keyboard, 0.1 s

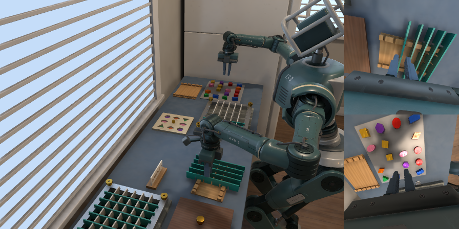R 311 659 1594, 0 100 0, 95 0 -32, 14. L 125 736 826, 0 100 0, 39 0 92, 17. Base. Camera 799, -1 51 86, 100 1 0

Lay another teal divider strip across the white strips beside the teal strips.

L> f5
